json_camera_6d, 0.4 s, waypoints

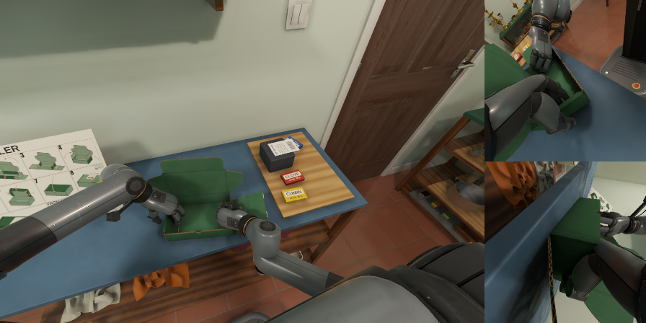R -46 163 720, -4 -31 95, -100 4 -2, 0, tips 15 34 108, 24 49 108, 6 45 64, -14 43 57. L -251 196 664, -18 69 70, -98 -6 -19, 37, tips 17 -23 124, 26 -77 126, 6 -77 125, -13 -40 67. Base. Camera 1447, 0 -68 -73
{"right": {"position": [-0.046, 0.163, 0.720], "rotation": [0.034, 0.949, 0.312, -0.999, 0.044, -0.024], "gripper": 0.000, "thumb": [0.015, 0.034, 0.108], "index": [0.024, 0.049, 0.108], "middle": [0.006, 0.045, 0.064], "ring": [-0.014, 0.043, 0.057]}, "left": {"position": [-0.251, 0.196, 0.664], "rotation": [0.087, 0.723, -0.686, -0.979, -0.064, -0.192], "gripper": 0.037, "thumb": [0.017, -0.023, 0.124], "index": [0.026, -0.077, 0.126], "middle": [0.006, -0.077, 0.125], "ring": [-0.013, -0.040, 0.067]}, "base": [0.000, 0.000, 0.000]}

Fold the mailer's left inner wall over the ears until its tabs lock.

{"right": {"position": [-0.045, 0.165, 0.726], "rotation": [0.038, 0.939, 0.341, -0.999, 0.049, -0.024], "gripper": 0.000, "thumb": [0.019, 0.047, 0.102], "index": [0.023, 0.040, 0.102], "middle": [0.006, 0.045, 0.063], "ring": [-0.013, 0.043, 0.057]}, "left": {"position": [-0.253, 0.197, 0.665], "rotation": [0.087, 0.722, -0.687, -0.979, -0.065, -0.193], "gripper": 0.029, "thumb": [0.017, -0.030, 0.124], "index": [0.026, -0.076, 0.125], "middle": [0.006, -0.077, 0.124], "ring": [-0.013, -0.040, 0.067]}, "base": [0.000, 0.000, 0.000]}
